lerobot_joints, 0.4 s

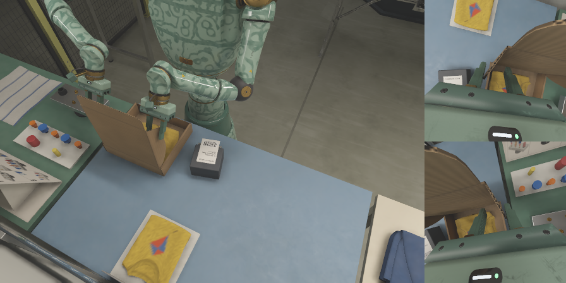R joints 79 51 -102 116 65 -80 102, 469 -222 256, 49 -2 -87, -2 -100 1, 40. L joints 33 8 -46 105 50 -125 91, 475 53 259, 50 1 -86, 0 -100 -1, 41. Torso joints 515. Base. Camera 900 502 1060, -49 -26 -83, -43 90 -3
{"right_j1.pos": 79.0, "right_j2.pos": 50.6, "right_j3.pos": -102.0, "right_j4.pos": 116.3, "right_j5.pos": 65.4, "right_j6.pos": -79.6, "right_j7.pos": 102.4, "right_grip.pos": 36, "left_j1.pos": 33.0, "left_j2.pos": 7.6, "left_j3.pos": -46.3, "left_j4.pos": 104.5, "left_j5.pos": 49.6, "left_j6.pos": -124.7, "left_j7.pos": 90.9, "left_grip.pos": 37, "t1.pos": 515.2, "forward.pos": 0.0, "left.pos": 0.0, "turn_left.pos": 0.0}

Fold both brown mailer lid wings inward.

{"right_j1.pos": 78.7, "right_j2.pos": 51.2, "right_j3.pos": -102.2, "right_j4.pos": 117.9, "right_j5.pos": 64.9, "right_j6.pos": -80.4, "right_j7.pos": 103.7, "right_grip.pos": 36, "left_j1.pos": 31.8, "left_j2.pos": 7.6, "left_j3.pos": -45.9, "left_j4.pos": 106.2, "left_j5.pos": 50.4, "left_j6.pos": -126.2, "left_j7.pos": 91.2, "left_grip.pos": 37, "t1.pos": 515.2, "forward.pos": 0.0, "left.pos": -0.2, "turn_left.pos": 0.0}
